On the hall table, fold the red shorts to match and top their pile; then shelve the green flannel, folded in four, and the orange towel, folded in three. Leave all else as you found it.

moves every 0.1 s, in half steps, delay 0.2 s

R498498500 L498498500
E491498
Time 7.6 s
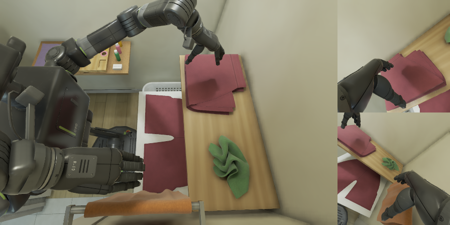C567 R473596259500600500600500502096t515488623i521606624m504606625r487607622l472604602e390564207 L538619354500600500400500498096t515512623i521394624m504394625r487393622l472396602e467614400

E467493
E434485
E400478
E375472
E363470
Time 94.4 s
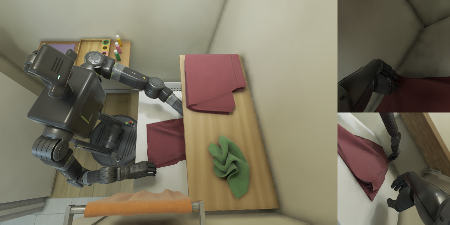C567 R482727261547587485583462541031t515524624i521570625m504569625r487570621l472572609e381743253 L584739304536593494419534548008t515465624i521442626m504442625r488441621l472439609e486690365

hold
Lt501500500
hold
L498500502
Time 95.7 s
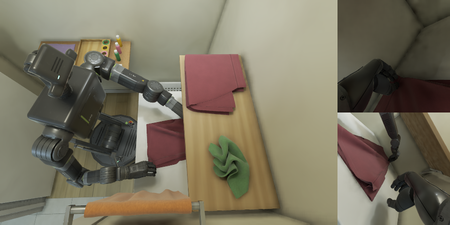C567 R481727261547587485583462541031t515524624i521570625m504569625r487570621l472572609e381743253 L584741302536593494419535548008t515465624i521442626m504442625r488441621l472439609e485690362

R500498502
L500502502
hold
hold
hold
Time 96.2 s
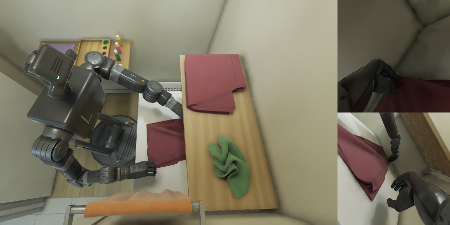C567 R482727261547587485583462541031t515524624i521570625m504569625r487570621l472572609e381743253 L584741302536593494419534548008t515464624i521442626m504442625r488441621l472439609e484690362

L498488502
L494476503
L490460505
L486452505t500502500i500497500m500498500r500497500l500497500
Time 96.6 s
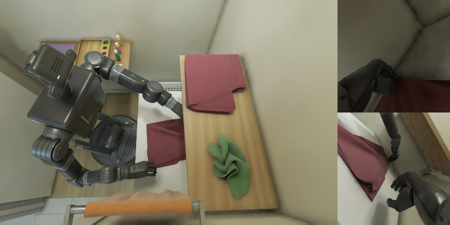C567 R482727261547587485583462541031t515524624i521570625m504569625r487570621l472572609e381743253 L584739302536593494419534548008t515465624i521442626m504442625r488441621l472439609e485690364

L481452508500498502500t500508500i500492500m500492500r500492500l500492500
L473462513500496504500t500513500i500487500m500487500r500487500l500490500
L466474521500496504500t500517500i500483500m500486500r500489500l500487501
L463484530499496506500t500518500i500482500m500484500r500487501l500484500
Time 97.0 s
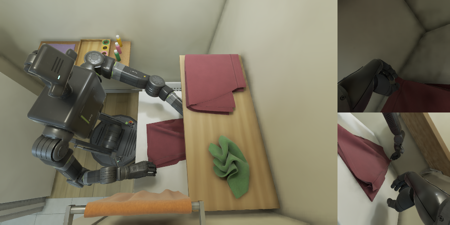C567 R482727261547587485583462541031t515524624i521570625m504569625r487570621l472572609e381743253 L580731304535593495418533547022t515471624i521435626m504435625r487434621l472432609e488690373

L456486540499494506500t500518500i500482500m500483500r500485501l500483500
L450488549499494506500t500518500i500483500m500481500r500483501l501484498e501510576
L445490555499494506500t500518500i500483500m500481500r500482500l501486496
L443492559499494508500t500515500i500489500m500485500r500484499l500489496
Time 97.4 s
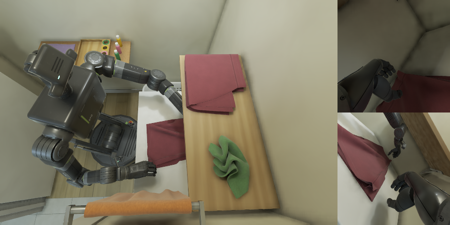C567 R482727261547587485583462541031t515524624i521570625m504569625r487570621l472572609e381743253 L572728311533594496415531543066t515493625i521412626m504413626r487415623l472411609e488693387

L441494560501494508500i500492499r500488499l499492496
L439494560501494508500l499495497
L439496556499494508500
L440496552499494508500
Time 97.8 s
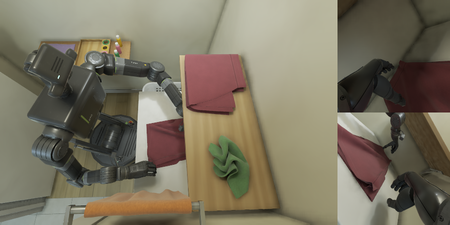C567 R482727262547587485583462541031t515524624i521570625m504569625r487570621l472572609e381743253 L560727323529596497412528540094t515508624i521399625m504399626r487399622l473402606e486695403

L440498546501492512500e486498549
L441500538501492516500
L441502534500490518500
L441504532500488520500
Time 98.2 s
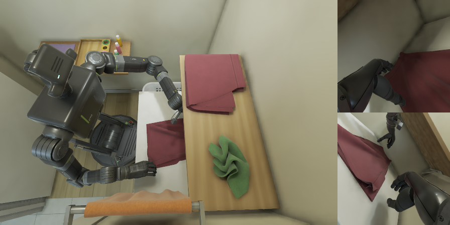C567 R482727262547587485583462541031t515524624i521570625m504569625r487570621l472572609e381743253 L550727331523597498409523536095t515508624i521398625m504399626r487398622l473402606e484696412

L441506532502488520500
L440508530502488520500
L446508525502490518500
L453506518499492516500
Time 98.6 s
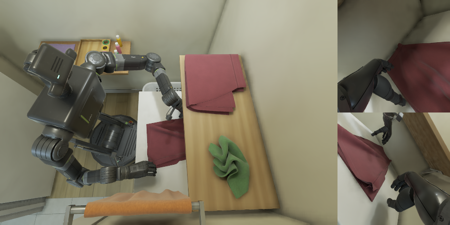C567 R482727262547587485583462541031t515524624i521570625m504569625r487570621l472572609e381743253 L537728338511599499405511528095t515508624i521398625m504399626r487398622l473402606e481697418

L463504513501494512500e497496512
L473504511501494508500
L484502505
hold
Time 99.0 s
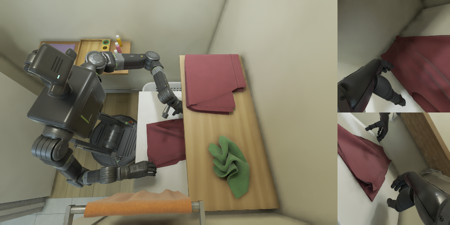C567 R482727262547587485583462541031t515524624i521570625m504569625r487570621l472572609e381743253 L528730342502600500403502523095t515508624i521398625m504399626r487398622l473402606e480697421

hold
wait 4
L500498498
hold
hold
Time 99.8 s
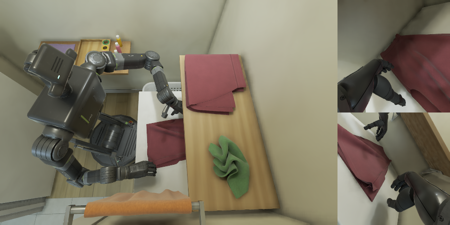C567 R482727262547587485583462541031t515524624i521570625m504569625r487570621l472572609e381743253 L527730342500600500402500521095t515508624i521398625m504399626r487398622l473402606e479697422

hold
R504498504500500502500t500494500i500506500m500507500r500507500l500506500 Lt500501500i500499500m500498500r500498500l499495498
R511498507502500504500t500488500i500511500m500512500r500512500l501510500 L498498498
R521498512503498506500t500484500i500516500m500517500r500514500l500516500 L496498496498502500500
R527498514503498508500t500482500i500517500m500517500r500516500l500516498 L495498494
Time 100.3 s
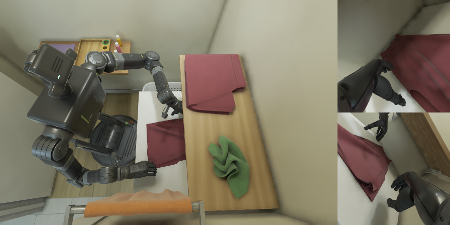C567 R482727262546587485583463541037t515521624i521573625m504573625r487573622l472575610e383743253 L527730342500600500402500521096t515509624i521397625m504398626r487397622l472400605e480697422

R534496519503498508500t500482500i500517500m500518500r500518500l500515496 L495498492498502500500
R538496521505498510500t501483500i500516500m500517500r500519500l500513494 L497500490498502500500
R540496522505498512500t501488500 L497500490496504500500
R540498522505498512500t500494499i500506499 L495500490
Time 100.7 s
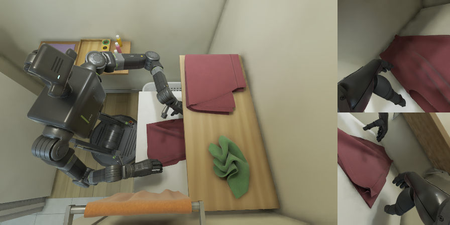C567 R488727265542590487585467541081t515499624i521595626m504595626r487595622l472594607e394743253 L527730340500600499403500523096t515509624i521397625m504397626r487396622l472398603e480697421

R538498523505498510500 L493500493498502500500
R538498523505498510500i500501500 L493500491498502500500
R538496523505498510500 L495500490496504498500
R538496523505498512500 L495500490
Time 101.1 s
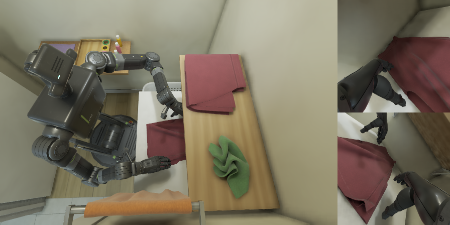C567 R496727269535593491586471541096t515491624i521603625m504603626r487604622l473599605e403741254 L526731339500600497403501524096t515509624i521397625m504397626r487396622l472398603e480698421

R538496523507498511500 L495502492498502500500
R538496523507498509500e548482502 L495500490498502500500
R538498521505498510500e543476488 L495502492496504500500
R536498519505498510500e541476492 L495500492
